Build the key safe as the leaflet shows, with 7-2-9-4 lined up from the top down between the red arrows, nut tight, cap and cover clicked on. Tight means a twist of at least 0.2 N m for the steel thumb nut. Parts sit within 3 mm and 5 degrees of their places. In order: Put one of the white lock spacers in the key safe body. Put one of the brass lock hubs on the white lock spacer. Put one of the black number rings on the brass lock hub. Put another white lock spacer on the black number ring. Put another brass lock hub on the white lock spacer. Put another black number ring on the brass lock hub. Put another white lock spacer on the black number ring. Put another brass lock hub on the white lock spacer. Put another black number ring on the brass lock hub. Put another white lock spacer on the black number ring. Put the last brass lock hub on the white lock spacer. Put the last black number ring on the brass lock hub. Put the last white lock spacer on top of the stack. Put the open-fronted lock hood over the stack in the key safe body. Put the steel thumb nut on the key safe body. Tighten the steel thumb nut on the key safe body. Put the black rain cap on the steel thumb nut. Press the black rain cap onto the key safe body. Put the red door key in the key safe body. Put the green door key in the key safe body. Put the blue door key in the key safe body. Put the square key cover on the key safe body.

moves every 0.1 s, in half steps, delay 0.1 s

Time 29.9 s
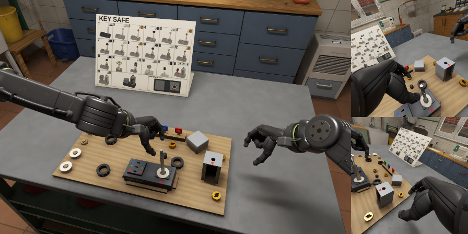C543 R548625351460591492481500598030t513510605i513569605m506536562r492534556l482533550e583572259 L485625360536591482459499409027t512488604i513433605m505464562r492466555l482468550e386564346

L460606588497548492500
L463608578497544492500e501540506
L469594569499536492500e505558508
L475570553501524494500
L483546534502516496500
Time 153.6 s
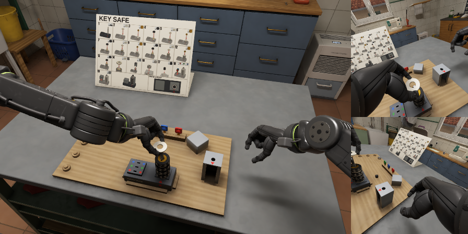C543 R548625351460591493481500598019t512518604i513561605m505537562r492533556l482533550e584573259 L489618351544589489475500403019t512483604i512441605m505463553r492464547l482465542e390566348

hold
L500500498
hold
hold
hold
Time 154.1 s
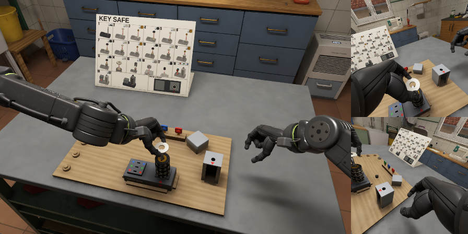C543 R548625351460591493481500598019t512518604i513561605m505537562r492533556l482533550e584573259 L489618351544589489476500403019t512483604i512441605m505463553r492464547l482465542e391567348

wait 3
L496498498
hold
hold
L496500498
hold
hold
L498504500
L496508500498500498500
L496520500
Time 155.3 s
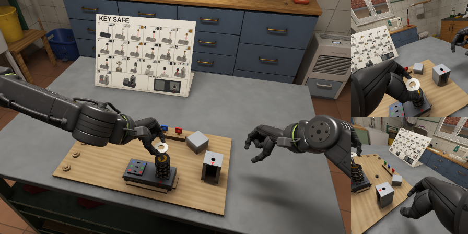C543 R548625351460591493481500598019t512518604i513561605m505537562r492533556l482533550e584573259 L489619351545589489476500403019t512483604i512441605m505463553r492464547l482465542e390567348

L496532498
L498540498
L498542498
L498534498
L498524498e504510502
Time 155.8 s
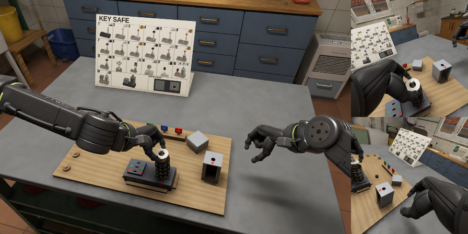C543 R548625351460591493481500598019t512518604i513561605m505537562r492533556l482533550e584573259 L489626351545589488476499403019t512483604i512441605m505463553r492464547l482465542e390572348

hold
hold
hold
hold
Rt500499500i500502500m500500501
Rt500493501i501509501m499501510
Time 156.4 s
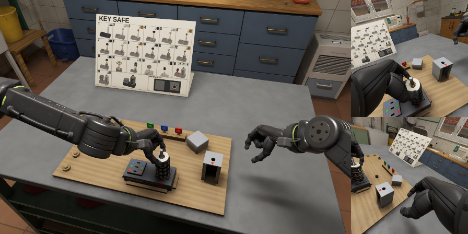C543 R548625351460591493481500598019t512518604i513561605m505537562r492533556l482533550e584574259 L489628351545588488476499403019t512483604i512441605m505463553r492464547l482465542e391573349

Rt500483501i503519501m499509527
Rt500476499i504521500m499533539
Rt500478498i505519498m500551532
Ri505511498m501540517
Rm501526503
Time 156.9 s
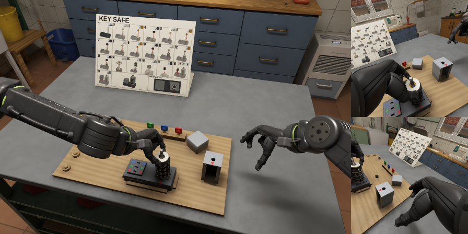C543 R548625351460591493481500598080t512491604i518587605m504580605r492533556l482533550e584574259 L489628351545588488476499403019t512483604i512441605m505463553r492464547l482465542e391573349

hold
hold
R492500499500492496500t500505501i500495501m500492500 Lt500494499i501506499
R484500502501484492500t500511501i500489501m500488500 Lt501500500i500501500
R470504505505468487500t500508501i500488500m500489500 Lt500501500i500499500
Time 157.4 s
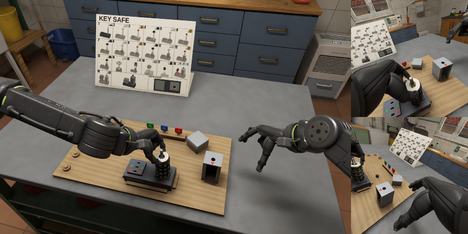C543 R547625351462592491477500597076t512494604i520583606m505582605r492533556l482533550e583574260 L489628351545588488476499403020t512484604i512440606m505463553r492464547l482465542e391573349

R458506506506452483500t500506500i500496500m500495500 L496496500t500502500i500498500
R450508507510440479500m500499500e487492556 L496488500t500502500i500498500
R444508507512434477500t500506500i500499500m500497500r500500499e484492562 L492478501t500503500i500497500
R442508506516432478500t500502500i500498500m500499500r500501500e482494562 L475466507500506498500t500504500i500494500m500501504r500500502l500501502
R442508504516432480500t500505500m500497500e481496556 L451462517500512498500t500502500m500501506r500501503l500501504
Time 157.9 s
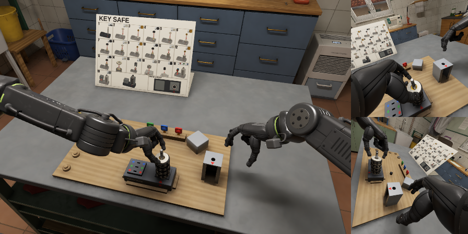C543 R540627352478597486444500583062t512502604i520578605m505576605r492533555l482533550e582573268 L488626352545588488476499403025t512487604i512437606m505463553r492464547l482465542e390572348

R442508504518430482500t501500500i500499500m500501500 L415470534500520498500m500501506r500502506l500501503
R444508503520432482500 L384484550498528498500m500500505l501501505
R446508503521434486500t500499500m500501500 L361496560498534496500m500500504
R450508503521440488500r500499500 L352504565498536496500r500500502e361496417
R462506502517452492500 L348504565499536494500r500500502
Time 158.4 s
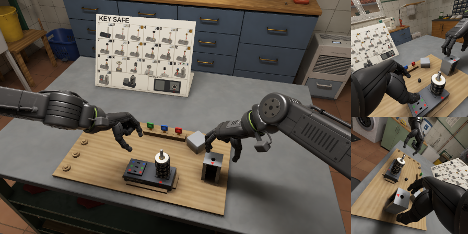C543 R528629354497600495409500542061t513503604i520576605m505576605r492534555l482533550e577573280 L465622361543588478457498410028t512488604i512432606m505464561r492466553l482467549e362569336

R474506501512466495500 L350504567499536494500l500500501
R488504499506482497500 L350504567499536494500r500500502l500500501
R494502499504492500500 L352506565500538496500
L353508563500540496500
L359506560500538496500
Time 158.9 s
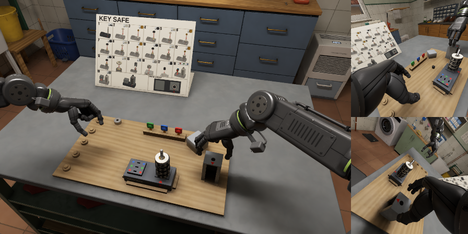C543 R524630354500600500404500528061t513503604i520576605m505576605r492533555l482533550e576574283 L436624374539586468437499422028t512488604i512432606m505464562r492466555l482467550e348574324

R500498498500500500500 L375504553498534496500
L396502542498528496500e509512509
L429502529500522498500e511504513
L457502516500514500500e511500513
L480502506
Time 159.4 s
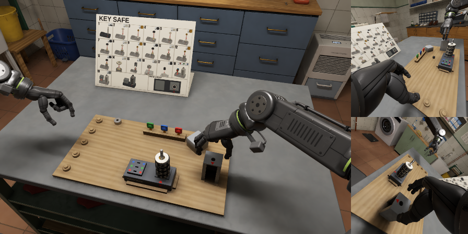C543 R524630355500600500404500528061t513503604i520576605m505576605r492533555l482533550e576574283 L412625384535585459423501437028t512488604i512432606m505464562r492466556l482467550e346579322

L492500501
hold
hold
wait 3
R502500496 L504498498
R504500496
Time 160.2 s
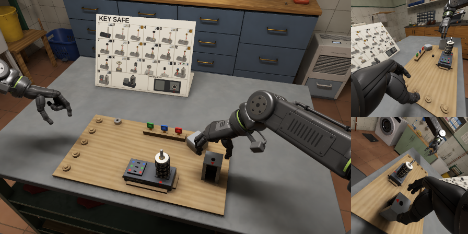C543 R524630354500600500404500528061t513503604i520576605m505576605r492533555l482533550e576574283 L411625385533585458421500438028t512488604i512432606m505464562r492466556l482467550e347578323

L504498498
hold
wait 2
R500504498
R502512498
R502526498
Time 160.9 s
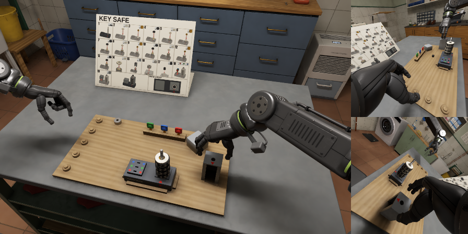C543 R525631354500600500404500528061t513503604i520576605m505576605r492533555l482533550e576574283 L411625385533585458421500438028t512488604i512432606m505464562r492466556l482467550e347578323

R504534498
R502534498
R502526498
hold
R500506496
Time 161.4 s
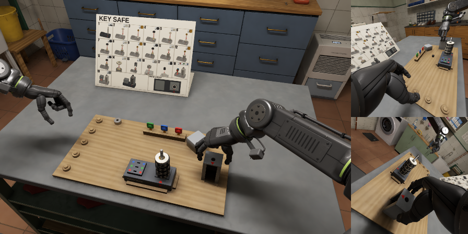C543 R525636354500600500404500528061t513503604i520576605m505576605r492533555l482533550e576577283 L411625385533585458421500438028t512488604i512432606m505464562r492466556l482467550e347578323

Re498494502
hold
hold
hold
hold
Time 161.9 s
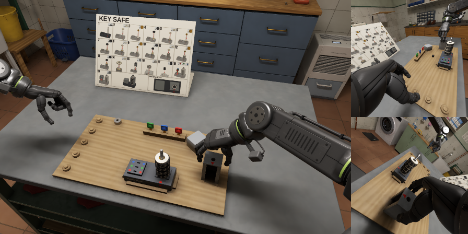C543 R525637354500600500404500528061t513503604i520576605m505576605r492533555l482533550e576576283 L411625385533585458421500438028t512488604i512432606m505464562r492466556l482467550e347579323

Rt500506500i500495500m500494500
Rt500511500i500489500m500489500
Rt500512500i500488500m500488500
Rt500502500i500496500m500495500
Rt500508499m500498499r500501499
Rt501517497i499496499m500495498r500500498l500500498
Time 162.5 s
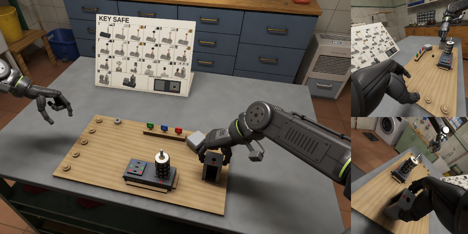C543 R525637354500600500404500528047t513508605i520568606m505568606r492533555l482533550e576576283 L411625385533585458421500438028t512488604i512432606m505464562r492466556l482467550e347579323

Rt502524496i499492499m500492498r500500497
Rt501521497i499491499m500490498l501500498
R500496498t501523496i499487498m500486497r500500498l501500498
R500492498r500500498
R494476499r500500498l500500498
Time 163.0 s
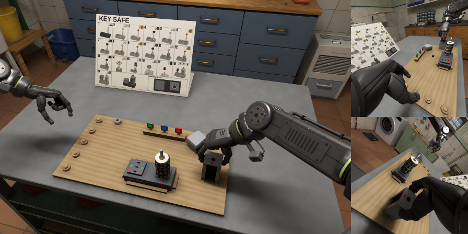C543 R525637354500600500404500528045t513511604i520569605m505569605r492533552l483533547e576576283 L411625385533585458421500438028t512488604i512432606m505464562r492466556l482467550e347579323

R481454496i499488499m500488497r500500498l500500498
R461426496500498500500
R439400494r500500498l500501498e487456515
R423380492e480442522
R413370491500498500500e474434525 L500500496
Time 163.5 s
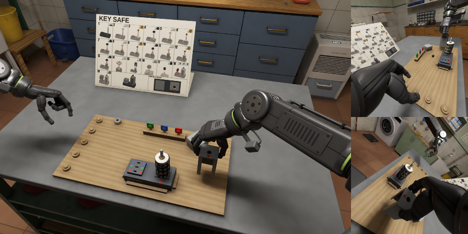C543 R518624354500600500404500527045t513511605i520568605m506568605r492533550l482533544e574570285 L411625385533585458421500438028t512488604i512432606m505464562r492466556l482467550e347578323

R406374489500496500500r499501499l500501499e467436531
R401388490e461440536
R403414489500496502500e460450538
R409446491
R429474491t502524495m499488497r500501499l500501499
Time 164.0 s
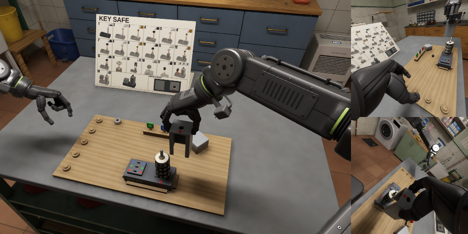C543 R498601352501600500403501525045t513511605i520568605m506568605r491534548l482534543e567557292 L411625385533585458421500438028t512488604i512432606m505464562r492466556l482467550e347579323

R453492493 L502498498
R475500494500498500500
hold
hold
R502498498500500502500
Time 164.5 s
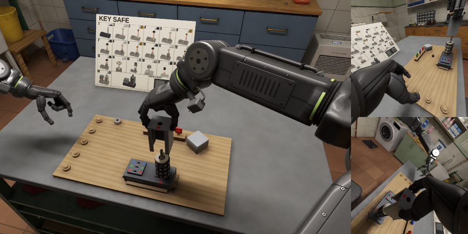C543 R490600352501600500403501524045t513511605i520568605m505568605r491535547l482535543e564556294 L411625385533585458421500438028t512488604i512432606m505464562r492466556l482467550e347579323

hold
R502498498
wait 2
R500504496
R499512494502500498500
R501526494
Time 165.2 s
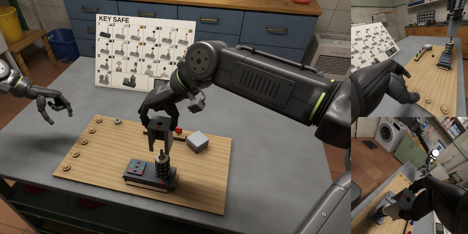C543 R490600352500600500403500524045t513511605i520568605m505568605r491535547l482535543e564556294 L411625385533585458421500438028t512488604i512432606m505464562r492466556l482467550e347579323

R502538496
R502550496
R502556498e501520508
R502556498e503520506
R502556498e501522508
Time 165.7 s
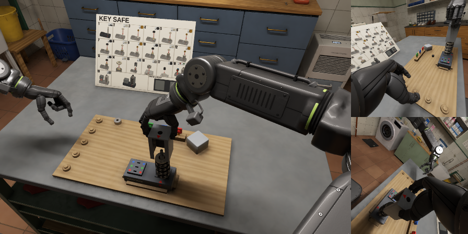C543 R490610351501600500403501524045t513511605i520568605m505568605r491535547l482535543e565560295 L411625385533585458421500438028t512488604i512432606m505464562r492466556l482467550e347578323

R502556496e501522508
R502554496
R502550496
R500542498
R500536498
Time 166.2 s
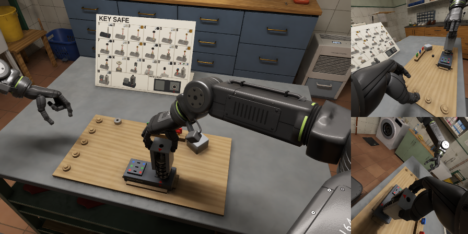C543 R490621351501600501403501524045t513511605i520568605m505568605r491535547l482535543e565565297 L411625385533585458421500438028t512488604i512432606m505464562r492466556l482467550e347578323

R500530498
R502526496
R502518496
R502510496
R502504498
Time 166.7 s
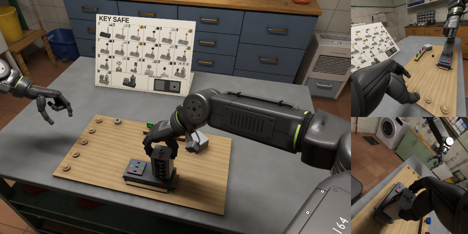C543 R490628351501600501403501524045t513511605i520568605m505568605r491535547l482535543e565567298 L411625385533585458421500438028t512488604i512432606m505464562r492466556l482467550e347578323

hold
hold
hold
R500500498
R502504498
R502506498
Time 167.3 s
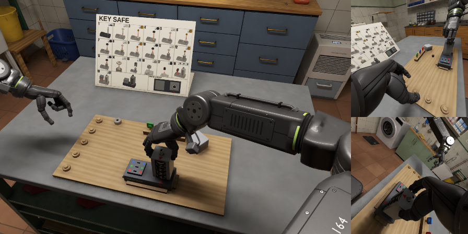C543 R490628352501600501403501524045t513511605i520568605m505568605r491535547l482535543e565568298 L411625385533585458421500438028t512488604i512432606m505464562r492466556l482467550e347578323

R502506498
R502504498
hold
R500500498502500502500
R500500498502500504500
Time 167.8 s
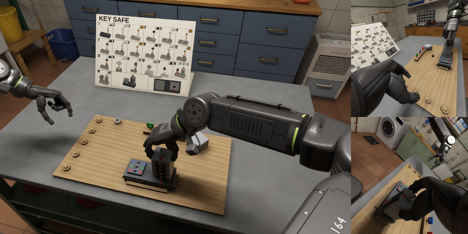C543 R490630352501600501403500524045t513511605i520568605m505568605r491535547l482535543e565569298 L411625385533585458421500438028t512488604i512432606m505464562r492466556l482467550e347578323

hold
R502500496500500500500
hold
R502502498500500496500
R502500498500500498500
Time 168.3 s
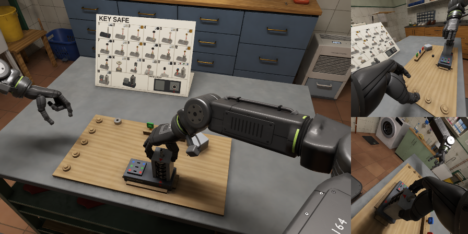C543 R490630352500600501403500524045t513511605i520568605m505568605r491535547l482535543e565569298 L411625385533585458421500438028t512488604i512432606m505464562r492466556l482467550e347578323

R502500498500500500500
hold
hold
hold
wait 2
Rt500512498i500494499m500494499r500501500 L513506507504502504500t500499500i500502499
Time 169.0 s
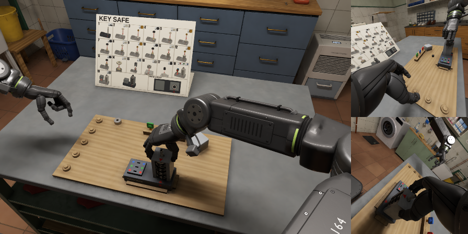C543 R490630352501600501403500524045t513511605i520568605m505568605r491535547l482535543e565569298 L411625385533585458421500438028t512488604i512432606m505464562r492466556l482467550e347578323

Rt501500500i500499500m500499500r500500499 L530514517511504507500t501495500i501506499r500500499
Rt500499500i500501500m500501500r500499500 L556532535519506514500t500498500i500502500r499500500
R502498498t500499500i500502500m500502500r500499500 L577546551528508521500t500498500i500502500
R502490498t500499500i500502500m500502500 L597558563537508527500t500494500i500506500m500500499r500500499l500500499
R504478498500502500500t500498500i500503500m500503500e498484498 L608562572541510528500t500499500i500501500m500500501r501500500l501500500e592500573
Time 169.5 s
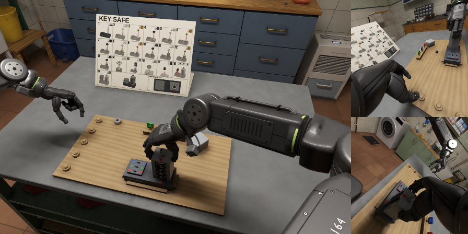C543 R490630352501600501403500524050t513509604i520571605m505571605r492534547l482535542e565569298 L422633393522593469419500442022t512485604i512437605m505464562r491466555l482467550e356579332

R512458497498508502500t500494500i500505500m500505500r500500503l500499503e505476487 L610564572543510528500t501495499i501505499m500499500r500500499l500500499e601502570
R526440497494514503500t500495500i500503500m500503500l500499502 L603562568541510526500t500502500i500498500m500500501r500500501l500500501e605504564
R552436497490528505500t500497500r500499506l501498505 L590554557536508523500
R576446497484542506500l500499502 L573542547532506517500
R596470497483554510500r500500502l501498503 L551528531523504512500
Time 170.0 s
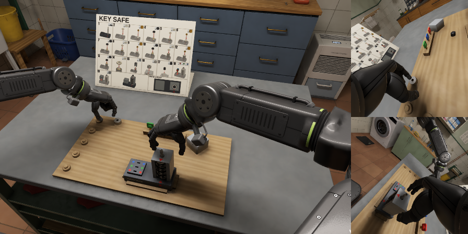C543 R495620352499600498406500534058t513504605i520574605m505574605r492534552l482534546e567564294 L440645407505600491415499447020t513484604i513438605m505464562r492467556l482467550e372580343

R610492497479560512500r500500502l500499502e543506431 L532518517515502507500
R616508499479564514500e543514427 L515508509
R620516498479566514500t500501500e537516430 L506502501504500502500
R620520496481566516500r500500501l500500501e535524428 L500500500
R620520496484566518500r500500501e531522427
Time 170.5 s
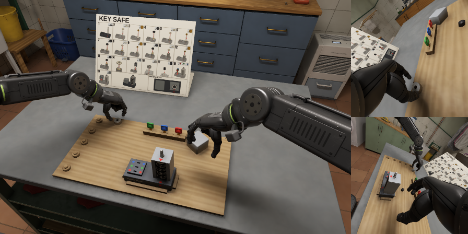C543 R521620351483598486434499575058t513504604i520574605m505574605r492533554l482532549e578566275 L446648411500600499414500448021t512484604i513437605m505464563r492466556l482467550e380581346

R618520496488564519500l500500501e527524427
R614520495490562519500e522524434
R600518494492556519500e516520442
R584514496493548515500e512518455
R558510496495534511500e507512469
